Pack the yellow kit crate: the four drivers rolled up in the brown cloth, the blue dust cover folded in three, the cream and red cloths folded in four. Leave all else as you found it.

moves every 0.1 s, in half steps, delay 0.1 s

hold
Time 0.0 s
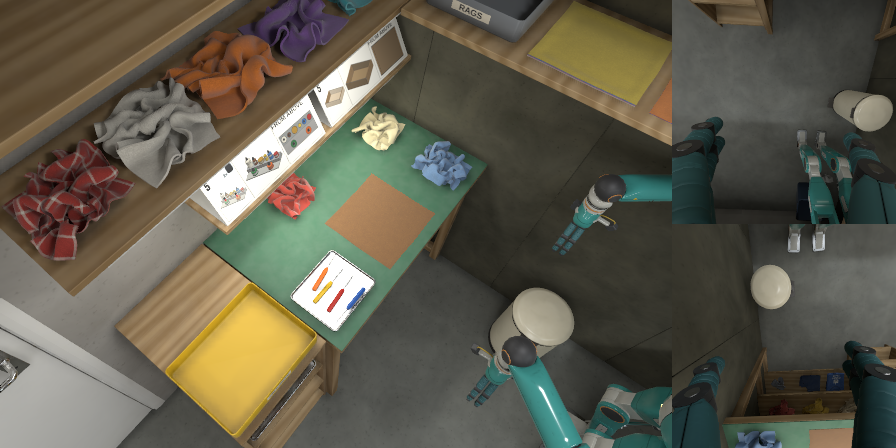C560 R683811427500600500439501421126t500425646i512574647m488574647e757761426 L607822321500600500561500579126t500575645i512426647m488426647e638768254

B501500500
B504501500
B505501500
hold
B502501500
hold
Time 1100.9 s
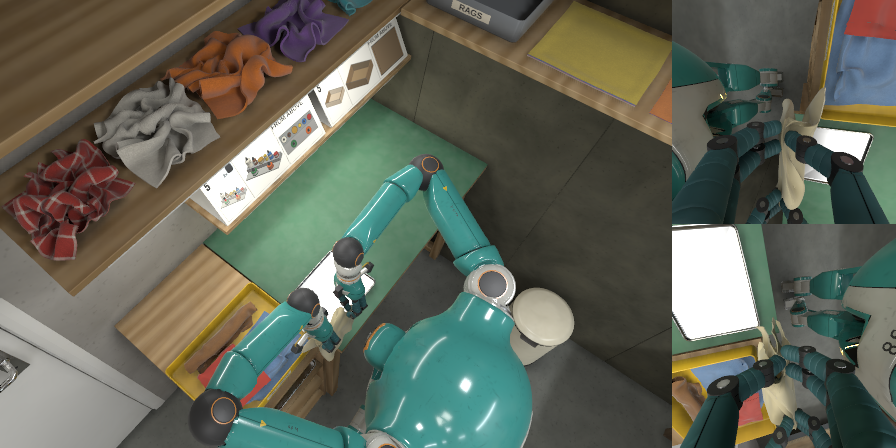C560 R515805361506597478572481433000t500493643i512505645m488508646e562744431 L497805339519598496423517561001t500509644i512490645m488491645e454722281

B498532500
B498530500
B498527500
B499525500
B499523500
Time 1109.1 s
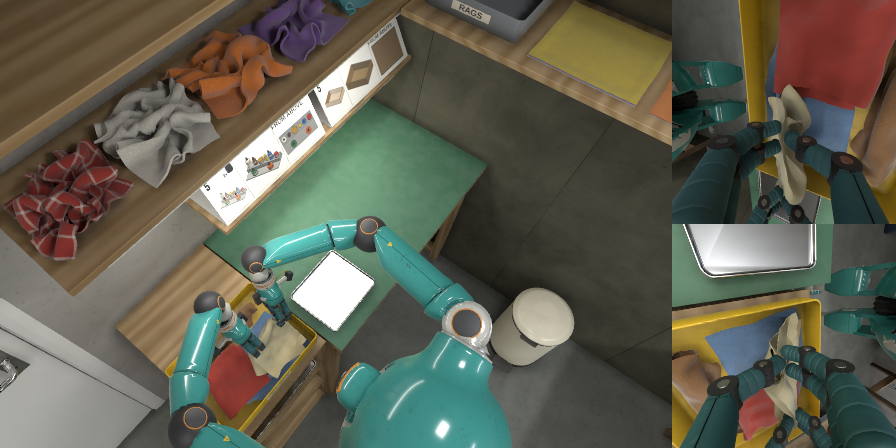C560 R467828363521592466568461438000t500493643i512505645m488508646e527764397 L449828341535592484428538558001t500508644i512490646m488491645e437750280

Li500513495
L499500502
hold
Li500514494
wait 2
Lt500485492
R498502503 L496502502
R494504505502500501500 L494504505500500503500
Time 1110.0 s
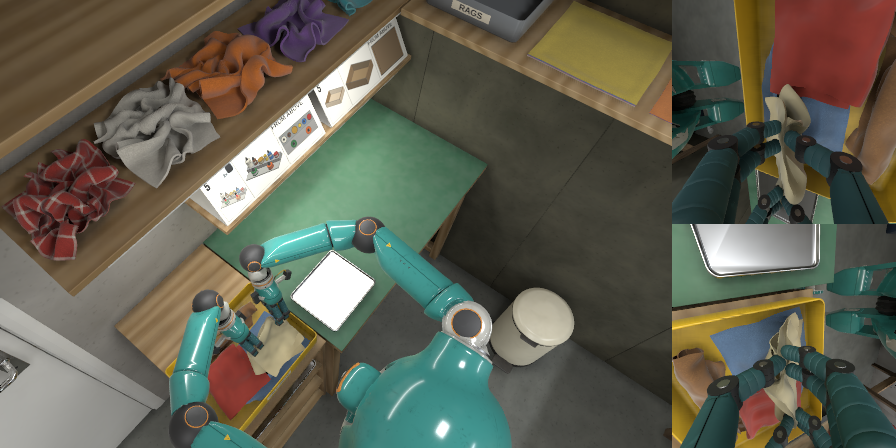C560 R466828364521592467568462438000t500493643i512505645m488508646e526764396 L448828342535592484428537558001t500508644i512490646m488491645e437751281

R494508505 L494508505
R494508505 L494508505
R494508505502500501500 L494508505502500501500
R494506505 L494506505
R494506505 L494508505
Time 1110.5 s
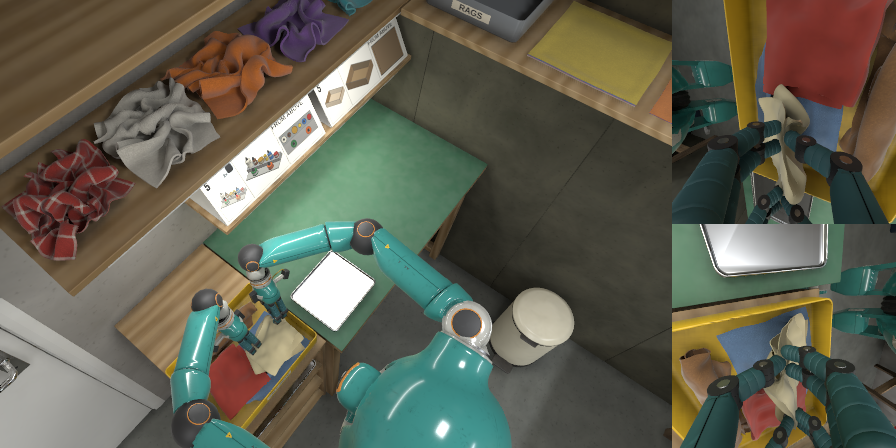C560 R464830366520592468569463437000t500493643i512505645m488508646e525765395 L447829344533593485427535558001t500508644i512490646m488491645e438752282

R494508505502502501500 L494508505502500501500
R495510506 L494508505
R495508506500500503500 L494506505500500503500
R494508505500500503500 L495508504
R494508505 L494508505502500501500
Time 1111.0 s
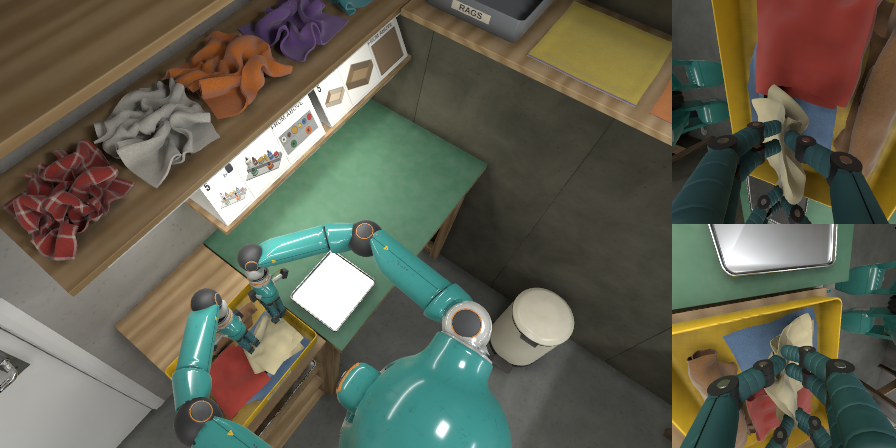C560 R462832367519593468569465437000t500493643i512505645m488508646e524766394 L445832345532594486427534559001t500508644i512490646m488491645e438754283

R494508505502500501500 L494510505502500501500
R495508504503500502500 L495508504500500503500
R495508504 L495508504502500504500
R494508505502500501500 L494508505
R494510505502500504500 L494510505502500501500
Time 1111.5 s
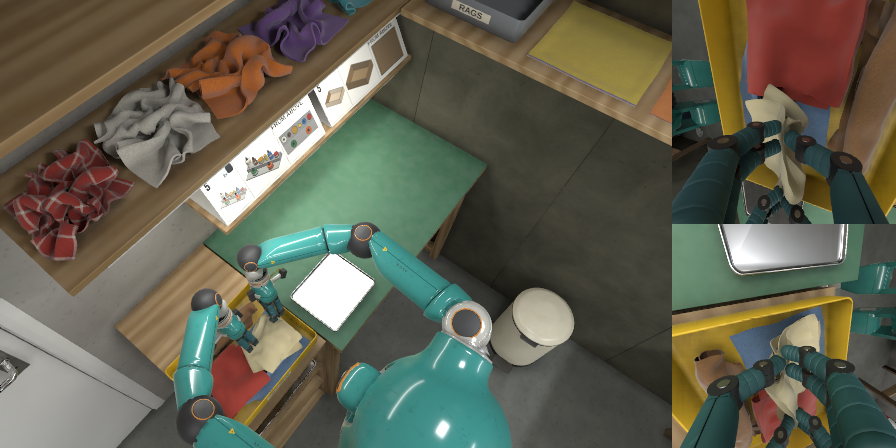C560 R461834369517594470569466436000t500493643i512505645m488508646e524767394 L443834346530595487426532559001t500508644i512490646m488491645e439755284

R495510504 L495510504502500501500
R496508505 L495508504502500504500
R495508504502500501500 L495508504
R495508504503500502500 L495508504503500502500
R496510505502500504500 L495510504
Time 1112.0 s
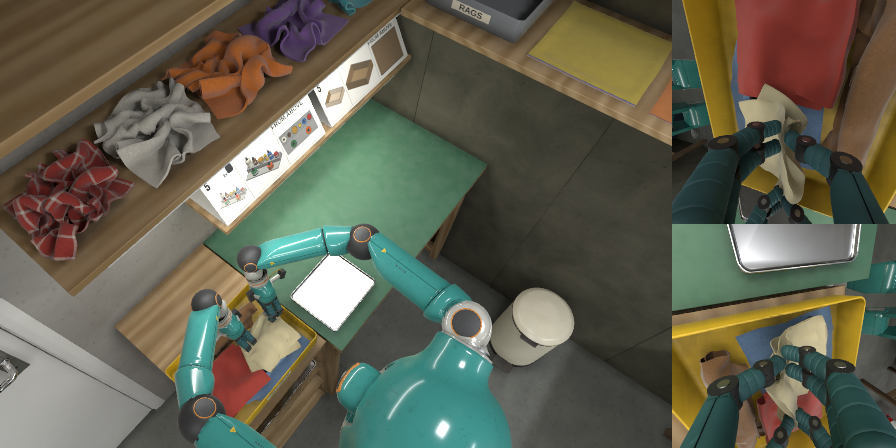C560 R459836370515595471570469435000t500493643i512505645m488508646e523768393 L442836348528595488425529560001t500508644i512490646m488491645e439756285

R496510505 L496510505502498501500
R496510505503500502500 L496510505502498504500
R495510504503500502500 L495508504502500504500
R495508504502502504500 L495508504502500504500
R496510505 L496510505
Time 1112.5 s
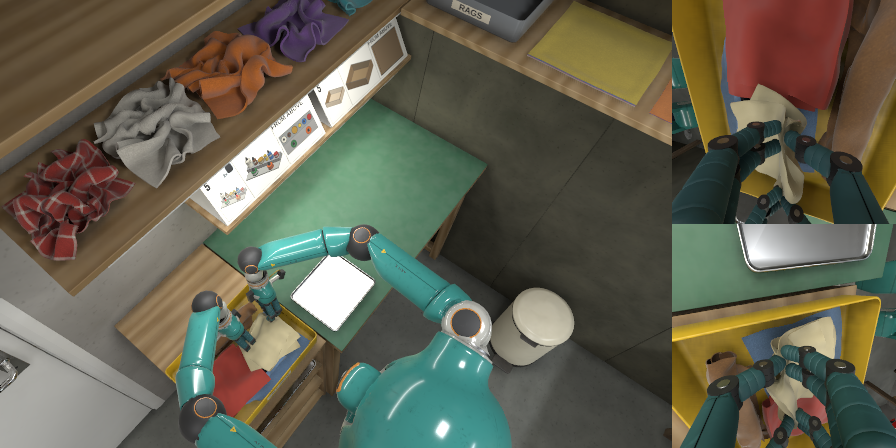C560 R458839371512595473570472435000t500493643i512505645m488508646e523769393 L440839349526596490424526560001t500508644i512490646m488491645e439757285

R496510505503500502500 L496510505503500502500
R495510504503500502500 L495510504503500502500
R496510502502500504500 L494510501502500504500
R498510503502500504500 L496510502502500504500
R496510505502500504500 L498510503502500504500
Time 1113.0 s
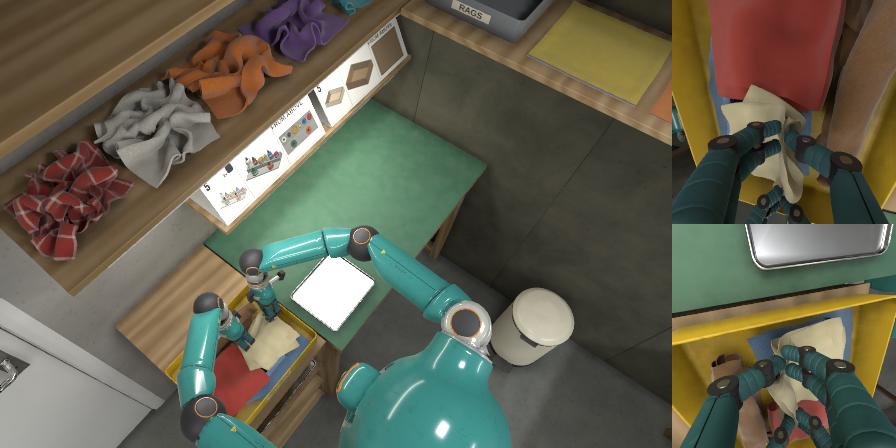C560 R457842372509596475571476434000t500493643i512505645m488508646e524770393 L439842350523597493424523560001t500509644i512490646m488491645e439759286

R496510505503500502500 L498510503502500504500
R496510502503500502500 L496510502503500502500
R496508502504500505500 L496510502505500504500
R496510502504500505500 L496510502504500505500
R498510503504502505500 L498510503504498505500
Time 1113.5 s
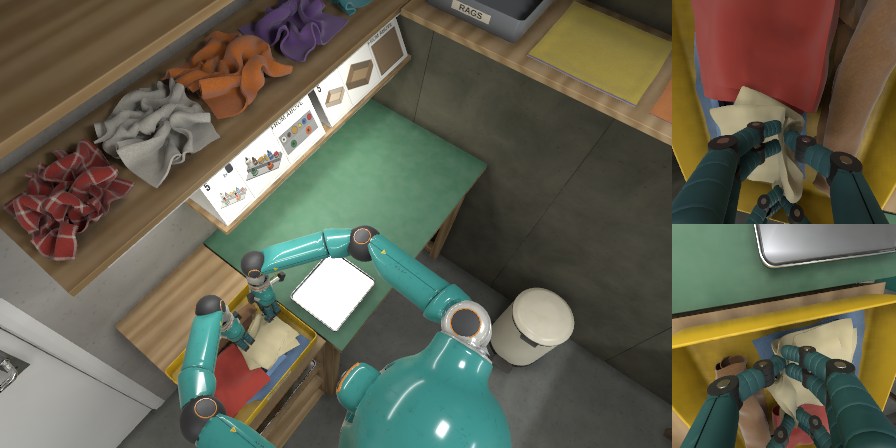C560 R456845373506597478572480433000t500493643i512505645m488508646e524771393 L438845351520598496423518561001t500509644i512490646m488491645e439759285

R498510503 L498510503
R498510503502500504500 L496510502504500505500
R497512500504500505500 L498512503504500505500
R499510502505500506500 L499510502504500505500
hold
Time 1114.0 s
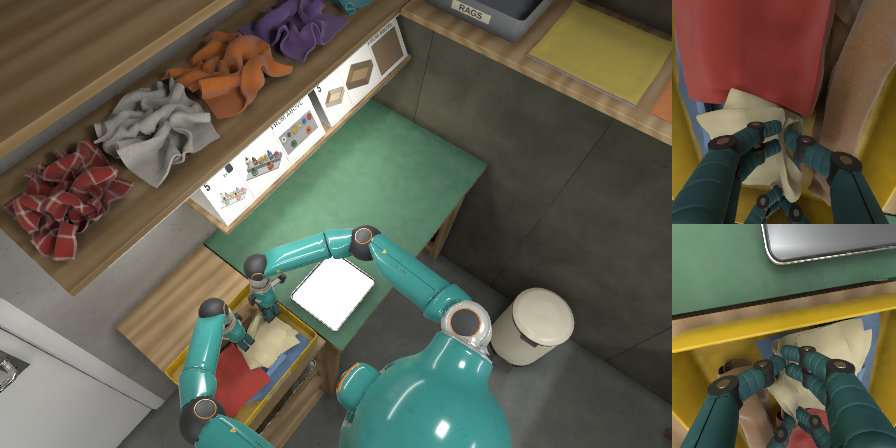C560 R455847373502598481572485432000t500493643i512505645m488508646e525772394 L438848351516599499422513561001t500509644i512490646m488491645e439760285

R500502500
hold
hold
R500504500502500501500 L498504499502500501500
R500506500503502502500 L498508499503500502500
R500508500503502502500 L500510500504498505500
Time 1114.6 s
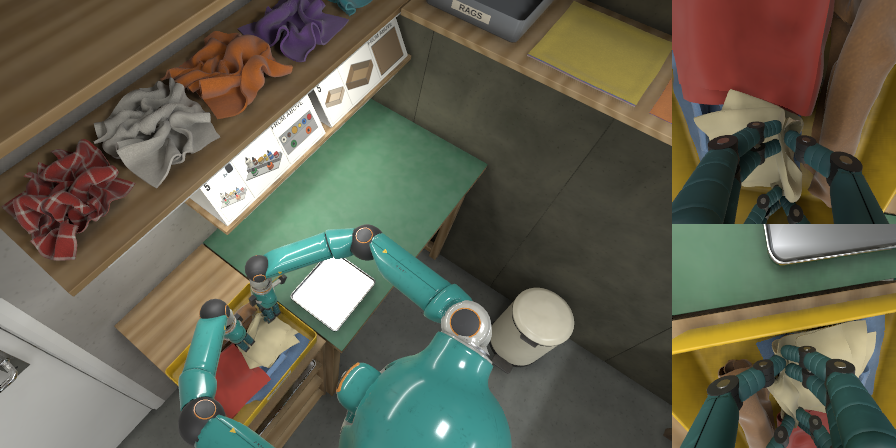C560 R455848374500598482572487432000t500493643i512505645m488508646e526772395 L437848351514599500422512561001t500509644i512490646m488491645e438760284

R499508502502500504500 L500508500
L500504500502500501500
R500502500
hold
hold
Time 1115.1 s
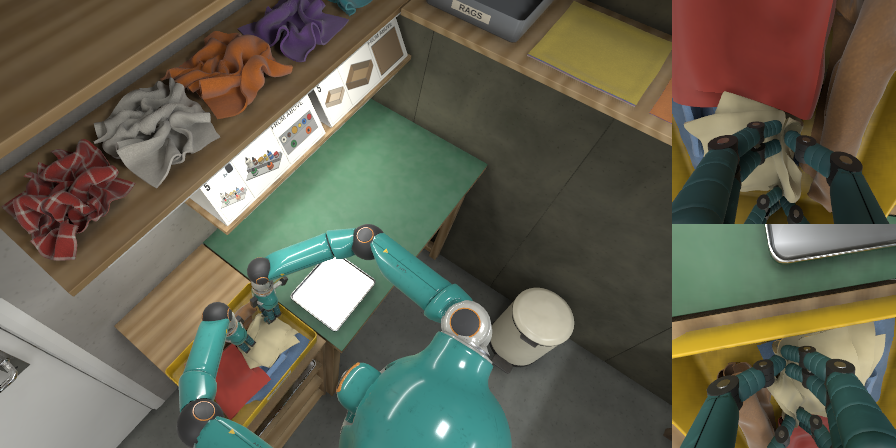C560 R455850374498599484572490431000t500493643i512505645m488508646e526772395 L437850351512599502421509561001t500509644i512490646m488491645e438760283

Li500513494
Rt500509495i500494497m500491496 L500500500502500501500t500486493
R500500500502500501500t500501500i500501500m500498499 Lt500490495i500509496m500508497
Rt500492502i500509502m500505501 L500500500500500503500t500500499i500501499m500500499
R500498500502500501500t500491502i500510502m500507501 L501500498500500503500t500506501i500496500m500495501
Rt500491502i500509502m500507501 Lt500508502i500494501m500493502
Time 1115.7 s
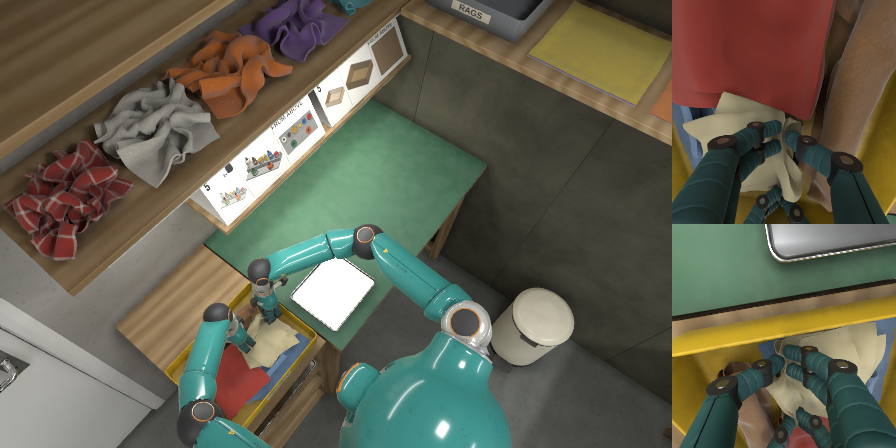C560 R455850374498599484572491431002t500490644i512509646m488510646e526772396 L437850351511599502421507561002t500510644i512490646m488491645e438759283

R501500498502500501500t500493501i500507501m500506500 L500500500502500501500t500510502i500492501m500491502
R503500500i500504500m500504500 L500500500t500507501i500494501m500494501
R502498501500500503500t500495500i500505500m500505500 L501498498502500501500t500505500i500495500m500495500
R500498500t500497500
Rt500497500i500504500m500504500 Lt500502500i500497500m500496500
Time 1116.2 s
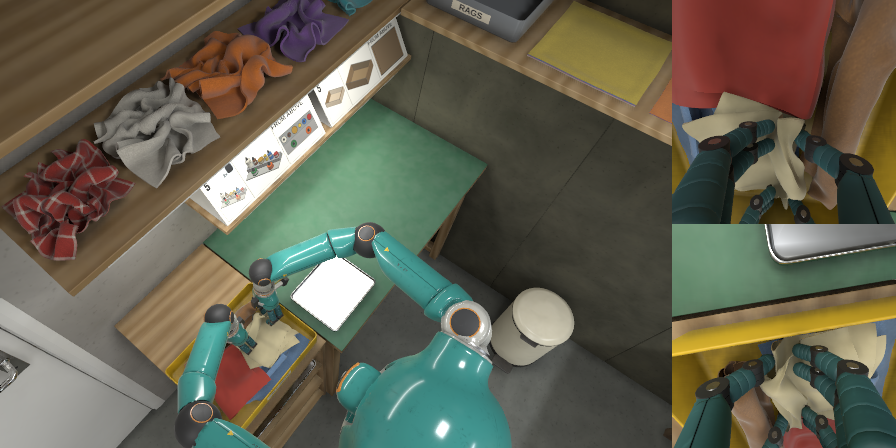C560 R455849374496599485572493431021t500481646i512518647m488518647e527772396 L438850351510599504421505561021t500520646i512482647m488482647e437758282

Rt500498500 L500500500499500502500t500502500
Lm500498500
hold
hold
R501500498502500501500
hold
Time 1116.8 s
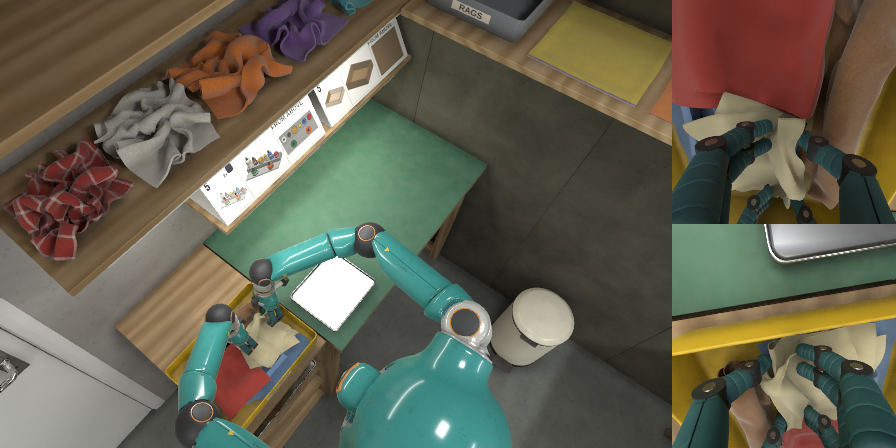C560 R455850373496599485572493431026t500478646i512521647m488521647e527772396 L438849351509600503421505561026t500522646i512479647m488479647e437758283

hold
R500500500503498502500t500499500 L500500500502500504500i500499500m500499500
R500498500506498505500t500498500i500502500m500502500 L500500500504500508500t500502500i500498500m500498500
R500496500511498505500 L500496500506500512500
R500496500514498508500t500497500i500503500m500503500 L502496501507498515500t500503500i500497500m500497500
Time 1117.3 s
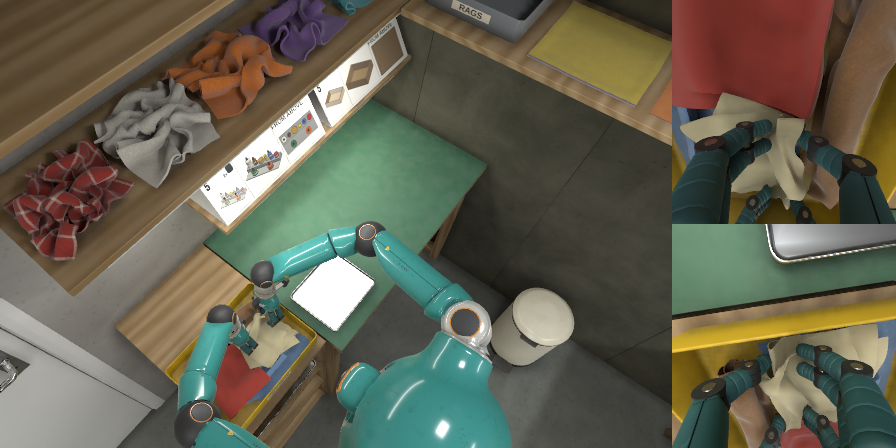C560 R455849373494599488573496432027t500477646i512521647m488521647e528771397 L438850351506600505421502561027t500523646i512479647m488479647e437757282

R501496498515496511500 L501496498507498515500
R501496498516496512500t500497500i500503500m500503500 L501496498507500515500t500502500i500497500m500497500
R500496500516498512500m500502500 L500496500508500516500t500502500e506470505
R500496500513498512500t500498500i500502500m500502500 L503496500508500516500t500502500i500498500m500497500
R501498498513500512500e504484505 L503496500509500514500i500498500m500498500
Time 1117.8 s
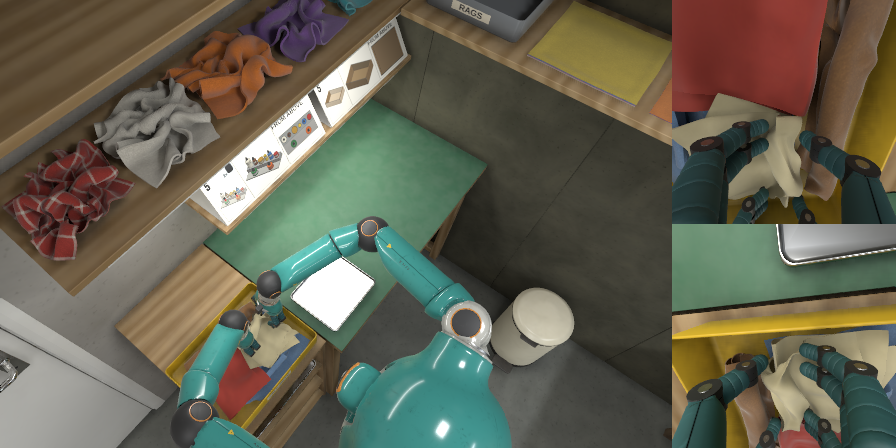C560 R455848373485599502574513434034t500474646i512525647m488525647e529767398 L437848351492599512421487560033t500526646i512475647m488475647e438750282

R501498498512500514500t500498500i500502500m500502500 L503498500511498515500t500502500i500498500m500498500
R501496498511500515500 L501496498511498515500
R502494501511500515500i500502500m500502500 L501496498511500515500t500502500i500498500m500498500
R500498503511502513500 L497498500511500515500i500499500
R496500502509502511500 L496500502511500513500
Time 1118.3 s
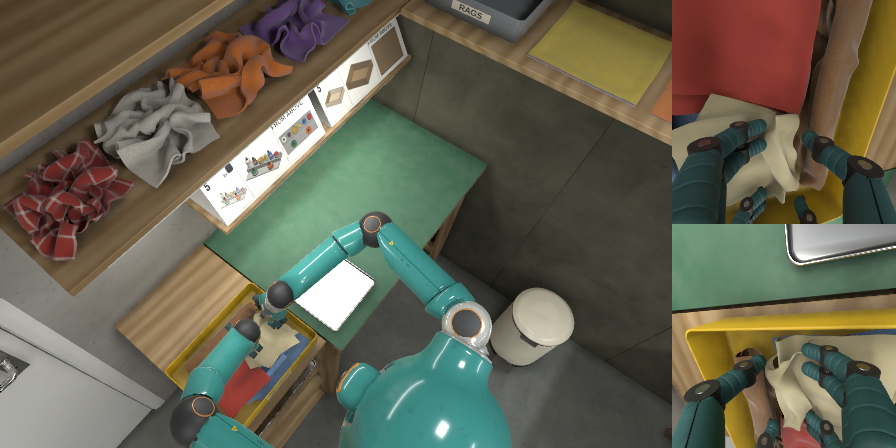C560 R455847374472595513572530437039t500472646i512527647m488527647e531764400 L438847351478595521424470558038t500528646i512473647m488473647e439744282

R492500504507500510500 L494498505509500509500
R493500507505500506500 L491498506505500506500
R494500505504500505500 L493500507
R495500504 L495500504502500504500
hold
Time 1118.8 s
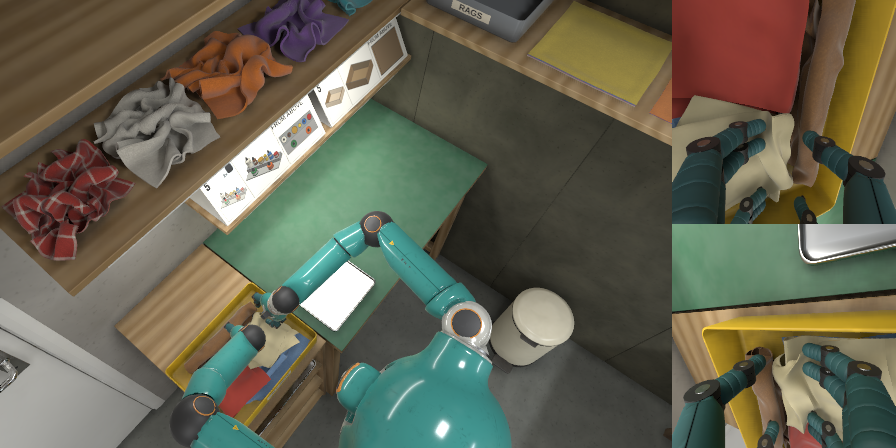C560 R453847375464591520568540439040t500471646i512528647m488528647e532765401 L436847353471592527427460555040t500529646i512472647m488472647e439743283

hold
hold
L499500502
R499500502502500501500 L498502503
R495500504503500502500 L498502503502500501500
R494500505502500504500 L495500504502500504500
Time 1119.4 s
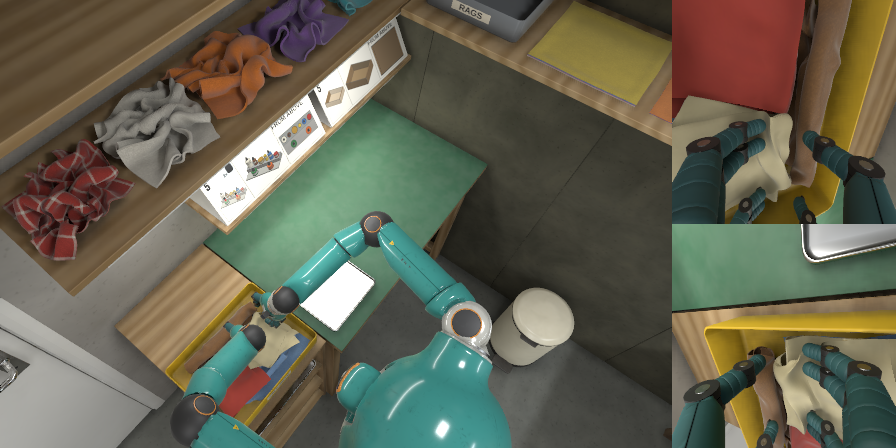C560 R453847375463591520568541439040t500471646i512528647m488528647e532765401 L435847353470591528427459555040t500529646i512472647m488472647e439744283

R494500505504500505500 L491498506504500505500
R493500507504500505500 L491500509504500505500
R491500506504500505500 L493500507504500505500
R491500506504502505500 L491500506504500505500
R491500506 L491500506
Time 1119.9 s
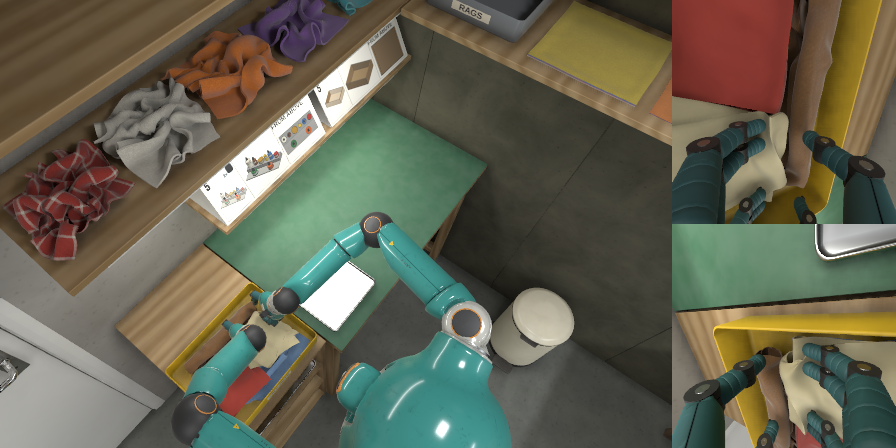C560 R451847377460589523566546441040t500471646i512528647m488528647e531765401 L433847355466589531429454554040t500529646i512472647m488472647e440744283

R493500507502500504500 L491500506502500501500
R493500507 L493500507503500502500e505498506
R493500507503500502500 L493500507502500504500e505498506
R492500504 L494498505
R495500504502500501500 L496502502502500501500
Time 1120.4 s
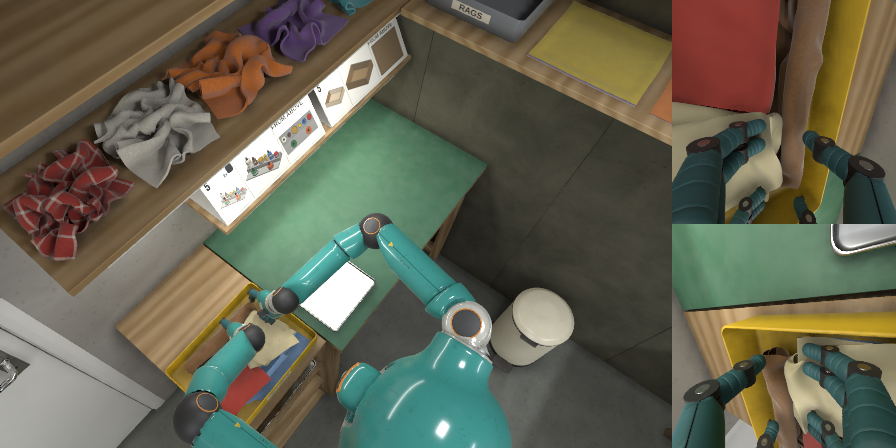C560 R448847379457587525564549441040t500471646i512528647m488528647e531766400 L431846357463587533431451553040t500529646i512472647m488472647e440745284

hold
L499500502
hold
hold
hold
